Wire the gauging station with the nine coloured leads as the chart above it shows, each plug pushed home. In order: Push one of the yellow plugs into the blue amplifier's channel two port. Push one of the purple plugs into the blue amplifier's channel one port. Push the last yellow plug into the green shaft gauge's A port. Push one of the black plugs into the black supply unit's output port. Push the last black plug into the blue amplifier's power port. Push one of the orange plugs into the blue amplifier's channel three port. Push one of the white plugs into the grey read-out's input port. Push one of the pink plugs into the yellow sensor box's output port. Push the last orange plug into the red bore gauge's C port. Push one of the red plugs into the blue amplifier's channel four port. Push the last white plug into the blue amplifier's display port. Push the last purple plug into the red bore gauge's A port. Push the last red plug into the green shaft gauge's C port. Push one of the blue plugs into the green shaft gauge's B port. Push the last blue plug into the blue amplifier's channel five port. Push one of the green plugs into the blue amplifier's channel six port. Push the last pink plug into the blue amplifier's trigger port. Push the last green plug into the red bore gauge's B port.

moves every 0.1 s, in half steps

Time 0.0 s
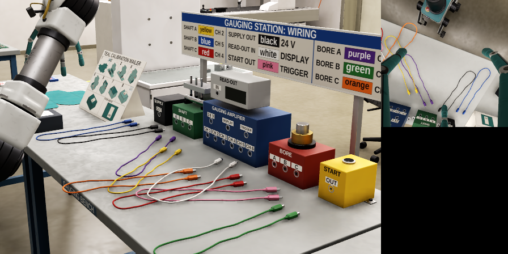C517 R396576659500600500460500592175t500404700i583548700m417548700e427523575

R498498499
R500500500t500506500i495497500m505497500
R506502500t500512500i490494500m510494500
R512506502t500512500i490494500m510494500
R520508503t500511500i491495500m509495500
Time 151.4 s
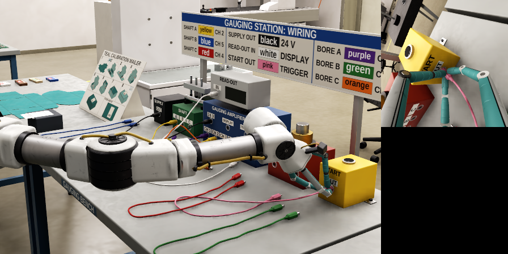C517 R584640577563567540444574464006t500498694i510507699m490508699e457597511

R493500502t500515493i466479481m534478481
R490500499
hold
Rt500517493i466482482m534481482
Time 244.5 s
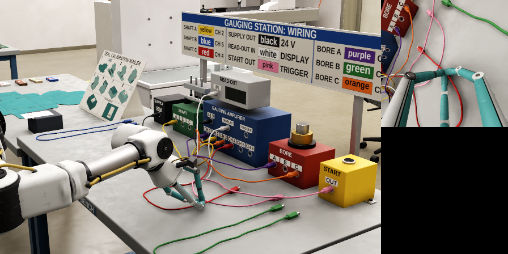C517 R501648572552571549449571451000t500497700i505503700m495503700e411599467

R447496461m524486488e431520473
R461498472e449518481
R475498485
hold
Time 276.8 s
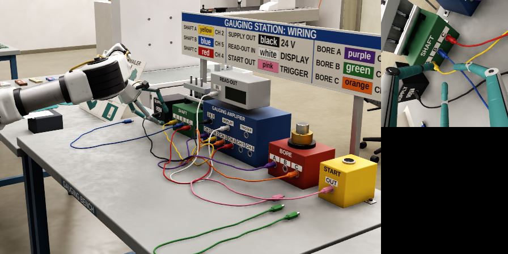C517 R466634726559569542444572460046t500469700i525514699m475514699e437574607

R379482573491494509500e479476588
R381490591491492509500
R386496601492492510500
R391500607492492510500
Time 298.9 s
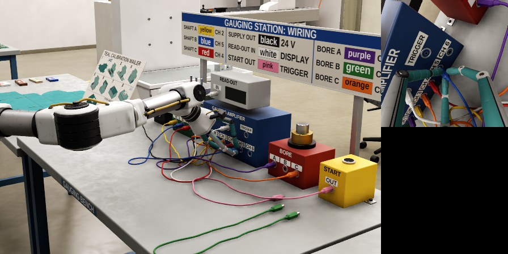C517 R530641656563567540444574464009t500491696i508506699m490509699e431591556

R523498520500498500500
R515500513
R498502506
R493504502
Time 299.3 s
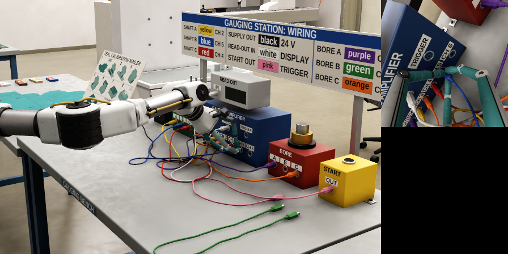C517 R532640657562567541444574464007t500496694i510502698m492514699e432591557

R492504499
hold
R493502502
hold
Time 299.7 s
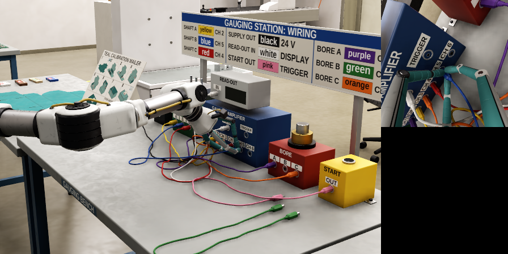C517 R531641656563567541444575464007t500494695i510500698m492512699e431591556

hold
Rt500519492i466486482m532475481
R493502502497500501500t500512496i475491488m524480487
R489506501t500498501i492501497m506490496
R486508497t500489504i505508501m494498500
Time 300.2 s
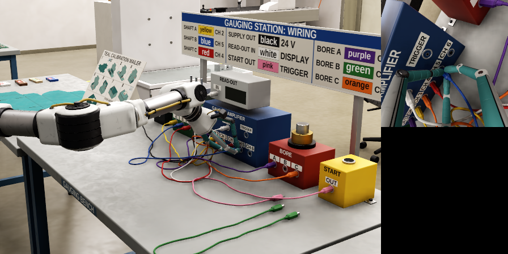C517 R531641656563567540444574464008t500492696i510500698m491511699e431591556

R484508497t500488504i507510501m492498500
R487508496t500489504i507511502m492499500
Rt500493502i504504501m494500500
Ri501500500m496501500
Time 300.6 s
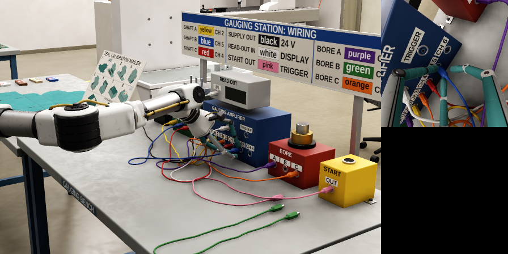C517 R529643656562567540444574463029t500478701i517511700m482508699e431592555

R496498501t500499500
Rt500503499
Rt500504499m499502500
Rm500502500
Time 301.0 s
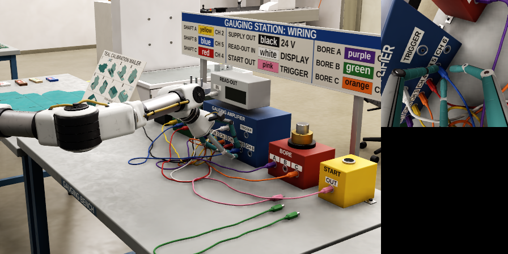C517 R529643656562567540444574463028t500480700i517510699m482509699e431592555

hold
Rt500502499i499500500
R496498499501500498500t500505498i496498499m503499499
R492498497504500495500t500508497i491495497m509496497
R491498495505500491500t500507498m508496498
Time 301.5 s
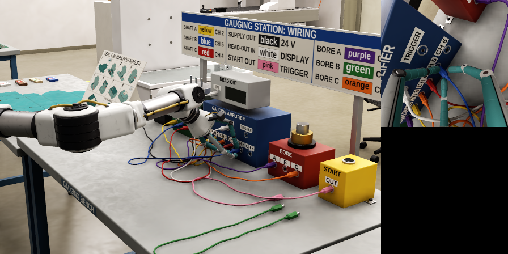C517 R529643655563567541444575463019t500484698i513508698m485508698e430592554

R487498494509500486500t500498501i503502501m498501501
R485498493509500484500t500495502i506504502m496503502
R484498492512500483500i506504502m496503502
Ri502501501m497503502
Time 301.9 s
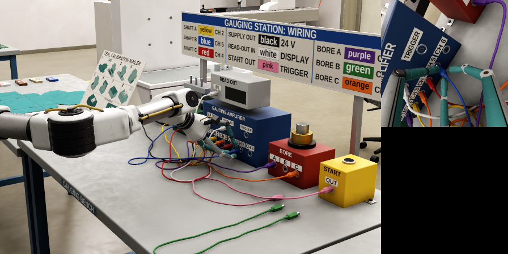C517 R528642654567560544450580467025t500481700i516510699m484509699e428593549

R492496499505500491500t500501500
Rt500501500
Rm500501500
hold
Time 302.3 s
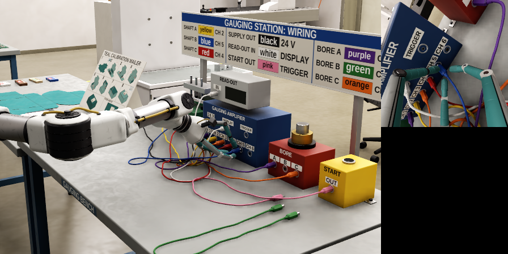C517 R527642654570556545453583469026t500482700i516510700m483510700e427594548

Rm501500500
Rt500505500i496497500m505497499
R496498501m506496499
Rt500505500i495497500m506496499
Rt500505500i495497500m505497500
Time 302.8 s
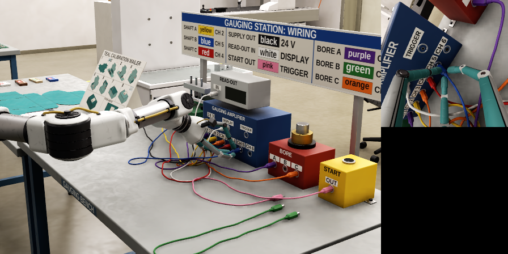C517 R527642654570556545453583469013t500487700i512506700m489506699e427594547

Rt500505500i495498500m504498500
R497498501t500505500i495497500m501500500
Rt500500499i495497500
Rt500504498i496498498m505497498
Rt500509497i490494496m511493496
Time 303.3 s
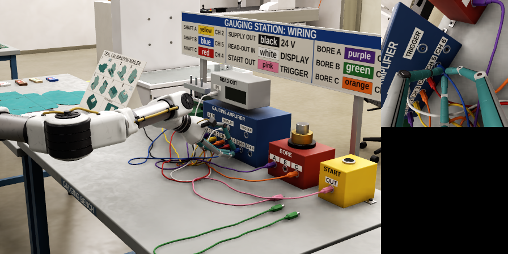C517 R527642654570556545453583469007t500490699i507504700m490506700e427594547

Rt500510497i490494495m512493495
Rt500508498i491495496m511494496
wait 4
R497496501
hold
R499494502
R504492506
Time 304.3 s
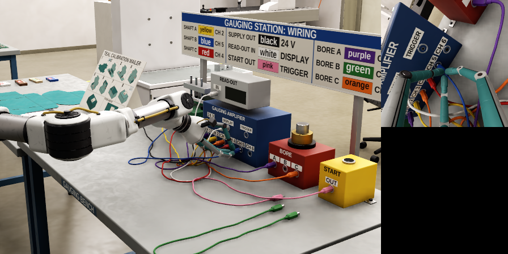C517 R527642654570556545453583469004t500492699i507504699m491505699e427594547

R513490513e511494518
R522490518
R527490521
R528490522
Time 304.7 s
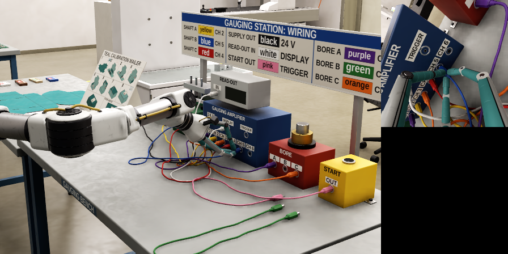C517 R529641655569557545452582469006t500497698i508509699m491511699e428593549

R525492521
R519492519
R512496515
R506498508
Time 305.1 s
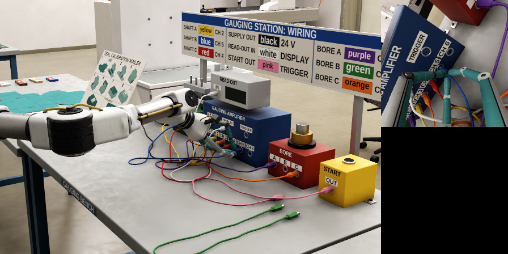C517 R529641655569558544452582469008t500499697i508511699m491513699e428593551

R501500504
R499500504
hold
hold
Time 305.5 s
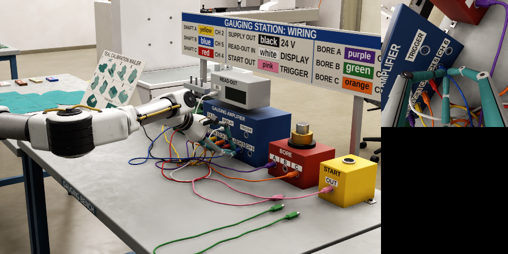C517 R529641655569557545452582469006t500497698i509508699m491510699e428593550

R504496508
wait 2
R502496507t500502499i491492497m509491497
R501498504t500496500i496495498m504494498
R497498503503500499500t500489502i504499500m496498500
R494500500t500486502i507502500m493500500
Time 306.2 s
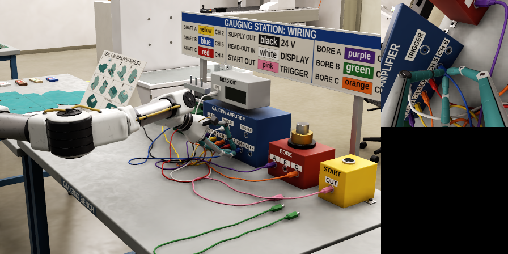C517 R528641655569556545453583469009t500492698i509507699m491508699e428593549

R491500497i508502500m492501500
R487502494501500498500i505502500m494502500
Ri502501500
R492498499501500498500
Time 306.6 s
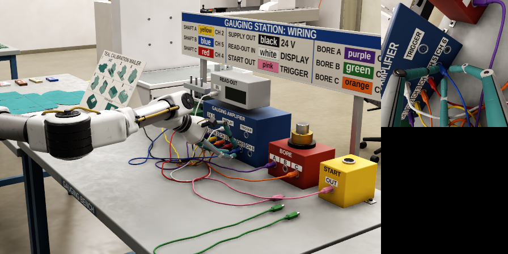C517 R527642654570556545453583470026t500481700i517509699m482509699e427594547

Rm499501501
Ri499500501m500501501
hold
Ri499500500m501501500
R497498501t500506500i496497500m505498500
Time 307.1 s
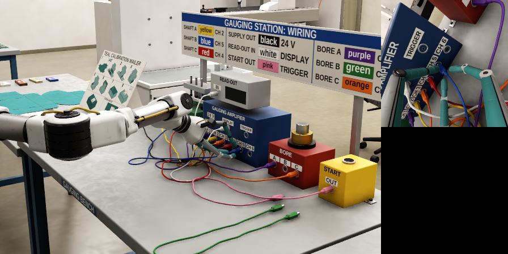C517 R527642654570555545453583470025t500481700i516510700m482510700e426594547

R499500502i495497500m506497500
Rt500506500i495497500
R499500502t500506500i495497500m505497500
Rt500506500i495497500m505497500
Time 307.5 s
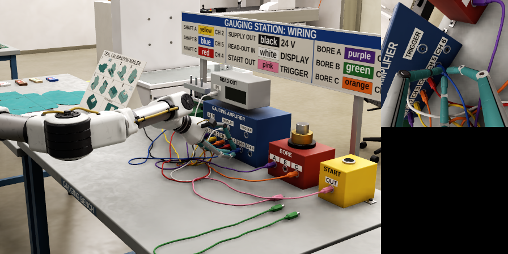C517 R528642654570555545453583470010t500489700i509505700m490506700e427594547

Rt500500499i495497500m505497500
Rt500503499i498499499m503499499
R497496501t500509497i492495496m509495496
R499494504t500511497i490494495m511494495
R501492504
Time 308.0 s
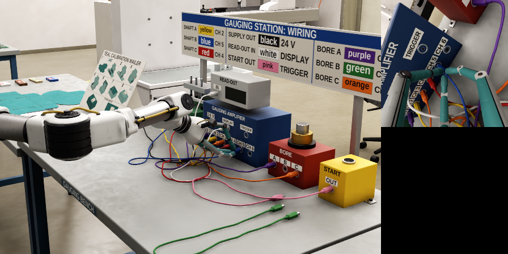C517 R528642654570555545453583470006t500491700i508504699m491505700e427594547

R506492508
R515490513
R523490520
R526490523
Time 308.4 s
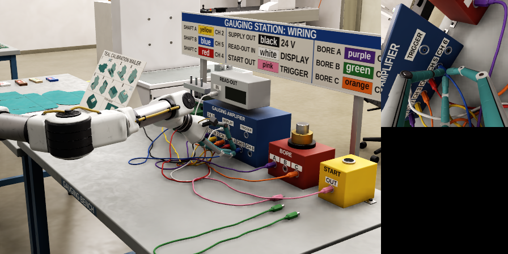C517 R528641654570556545453583470006t500494699i508507699m491508700e427594549

R526490523
R525490519
R520492515
R513496511
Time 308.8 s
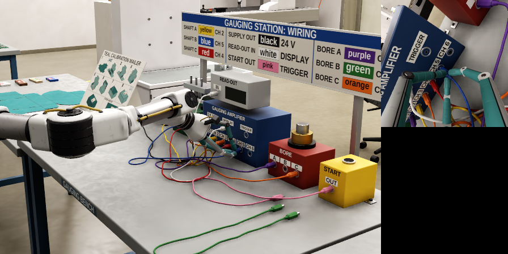C517 R529641655569557545452582469008t500499697i509512699m491513699e428594551

R506498508
R500500506
R501498504
R503498505
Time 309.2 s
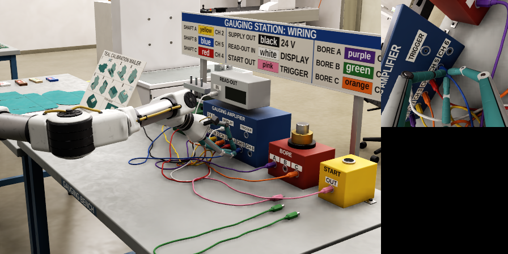C517 R529641655569556545453583470007t500498697i509510699m491511699e428594550

hold
R504496508
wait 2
R504496506
R501498504t500499500i493493498m506492498
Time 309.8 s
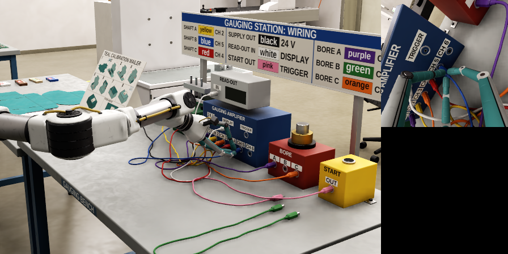C517 R529641655570556545453583470007t500497698i509508699m491510699e428594549

R497500501t500491501i501498499m499496499
R492502499t500486502i506501500m494499500e494498492
R491502497t500487501i507502500m493500500
R487502496i507502501m494502501
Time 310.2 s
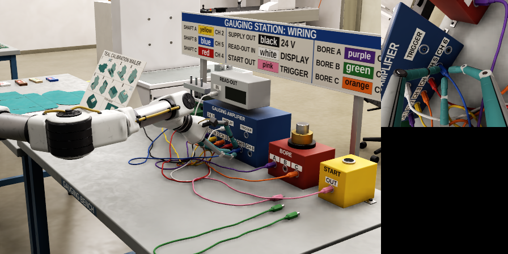C517 R528642655570555545453583470022t500482699i515509699m485508699e427594548

Rt500498500i503501500m496502500
R491498497
R494498500i499500500m498501500
hold
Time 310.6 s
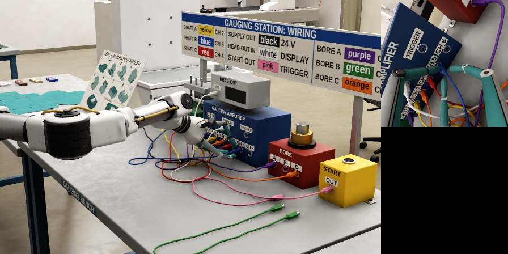C517 R527642654570555545453583470026t500481699i517509699m482509699e426594547

hold
Rm500501500
Rt500505500i496498500m504498500
R499498502m505498500
R501498504t500505500i496497500
Rt500505500i496497500m505498500
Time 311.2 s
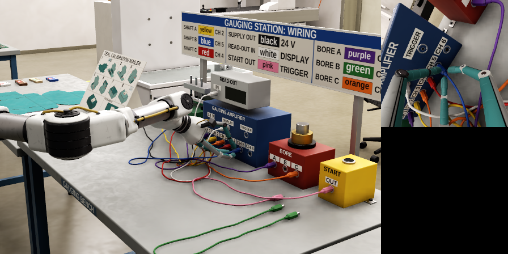C517 R527642654570555545453583470016t500486699i512507699m487507699e426594547

Rt500505500i496497500m504498500
Rt500505500i495498500m504498500
R497496501t500499500i495498500m504498500
Ri499500500m501500500
R499494502t500506498i493496497m507496497
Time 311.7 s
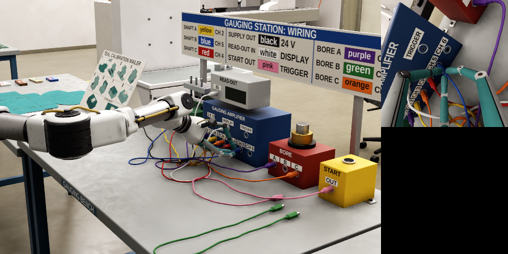C517 R528642654570555545453583470009t500488700i509505700m490505700e427594548

R501492504t500510497i490494496m510495496
R508492509
R516490516
R525490519i491494496
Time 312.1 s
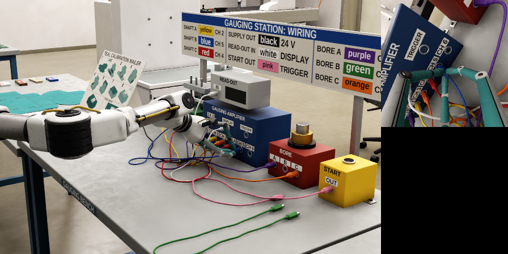C517 R528641654570556545453583470006t500494698i508506700m491507700e427593548

R531490521
R528490522
R520492521
R515494518
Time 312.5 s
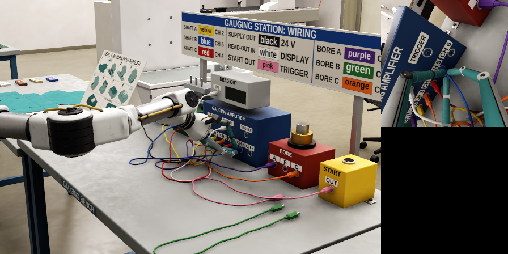C517 R530640656569556545452583470008t500497697i508510699m490511699e429593551

R509500511
R504502506
R499504502
R499502502
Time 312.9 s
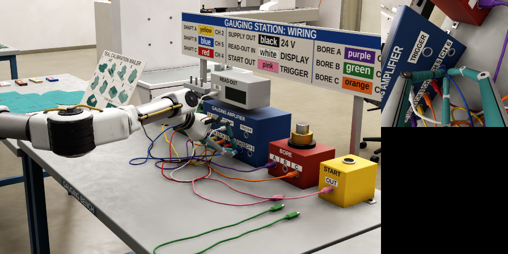C517 R530640656569556545453583470007t500496697i509509699m491510699e428593551

hold
R501500504
hold
hold
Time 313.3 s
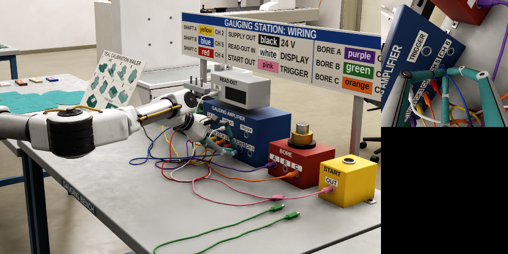C517 R529641655570556545453583470006t500495698i509507699m491508699e428594550

hold
R497498501500500500500
hold
hold
hold
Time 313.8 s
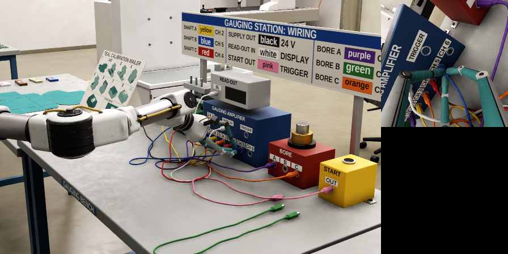C517 R529641655569556545453583470006t500494698i509506699m491507699e428594549

R497496501
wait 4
R497496501
hold
hold
hold
Rt500503499i492495497m508494497
R503498505501500498500t500495500i500499498m500499498
R504498508t500484501i511505500m490504500
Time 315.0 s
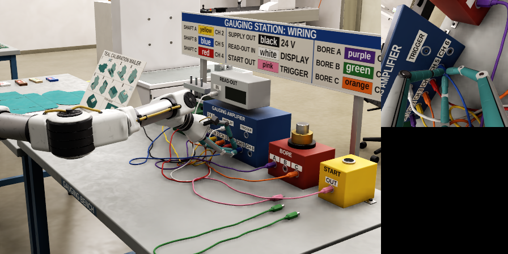C517 R529641655570556545453583470009t500491698i509506699m490507699e428594549

R504498508t500479501i515508500m485507500
R503498505i515508501m485507501
Ri507504500m490505500
Rm494504500
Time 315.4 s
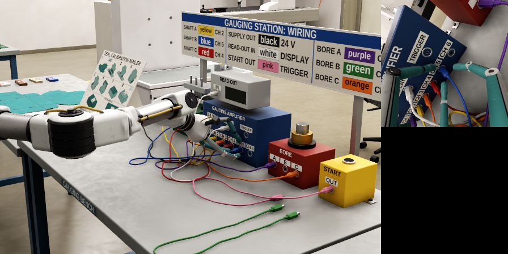C517 R530641656570555545454583470044t500472699i525514699m475514699e428594550

Rm496503500
R495498503
R494496500m498502500
R490494499m499501500
R485486493
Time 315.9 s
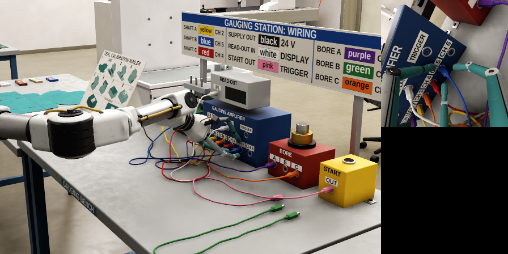C517 R530640656570555546453583470045t500472699i524514699m474515699e428594550

R477474488m500501500
R465458478497500501500
R455442464496500505500m501500500
R447432442496498507500m502499500
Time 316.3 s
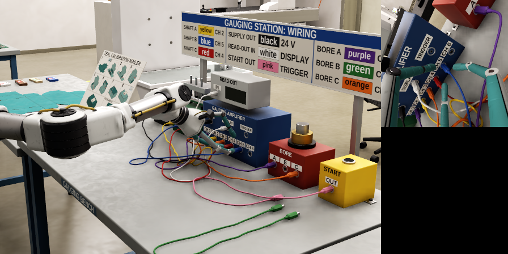C517 R525634651569557545452582469045t500472699i524514699m474516699e425592546

R451434418494498511500
R466446394492498510500m501499500
R485464379492498512500
R506480369492498512500
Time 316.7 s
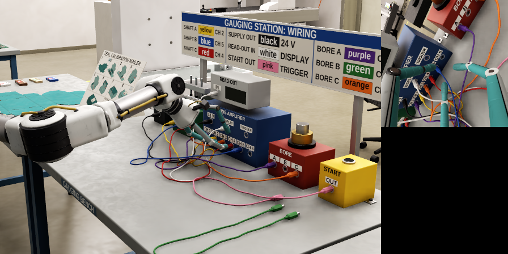C517 R520627637566561543449579466044t500472699i524514699m475515699e418591535

R519490367492500512500e458506454
R526498365492500510500e464506463
R530502367492500510500e472506472
R533504368492498510500e476508477
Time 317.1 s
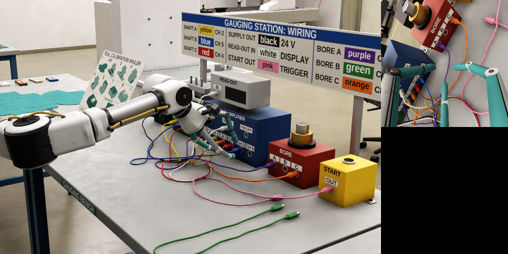C517 R524627612561568541444573462044t500472699i524514699m475515699e411592528

R535506368492498510500
R537510369492500510500
R539512370492500510500
R543514371492500510500
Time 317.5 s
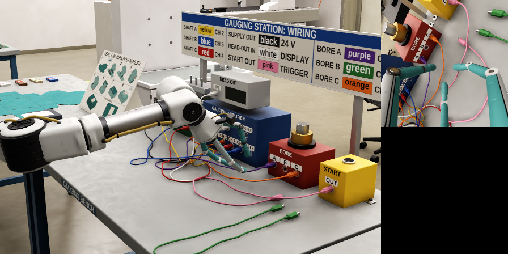C517 R530630591557573538440568459044t500472699i524514699m475515699e409593526

R546518374492500510500
R551524378492500510500
R554530389492500510500
R555536411492500510500
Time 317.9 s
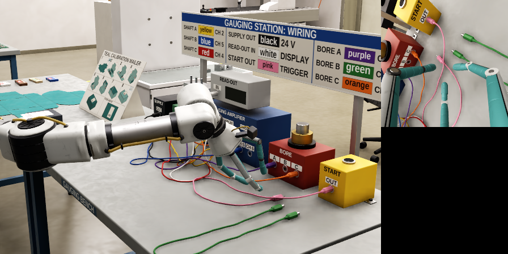C517 R538633573552577536436564457044t500472699i524514699m475515699e413593530

R549538441492500510500
R539530466493500508500
R524518485494500506500
hold
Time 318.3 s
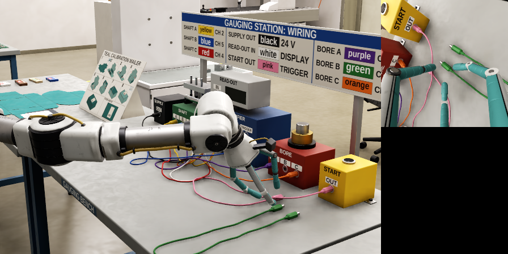C517 R546640565547581534433558454044t500472699i524514699m475515699e421594539

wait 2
R496496501
hold
R496498501t500501500i499500500m501499500
R502508507498502499500t500504500i496498500m504498500
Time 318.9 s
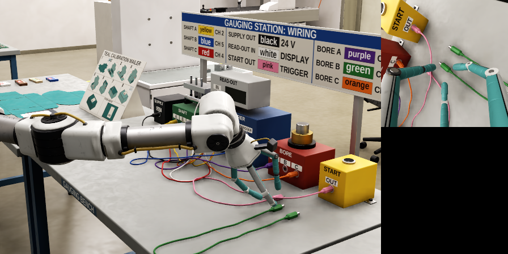C517 R546640564547582533433558454044t500472699i524514699m475515699e422593540

R509524511
R513536517497504501500t500504500i496498500m503498500
R516542516t500504500i496498500m503498500
R511536512t500504500m503498500
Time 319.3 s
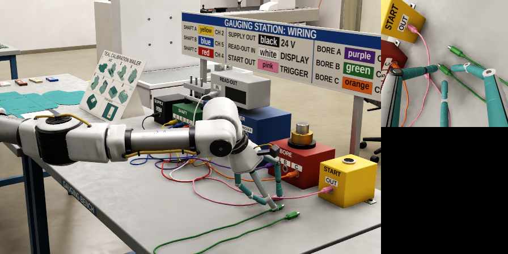C517 R548645566547582531432557454033t500478699i519511699m480512699e424595543

R506530508500502500500t500504500i497498500m503498500
R501522504t500504500i497498500m503498500
R497512503t500504500i497498500m503498500
R497512503t500504500i497499501m503500501
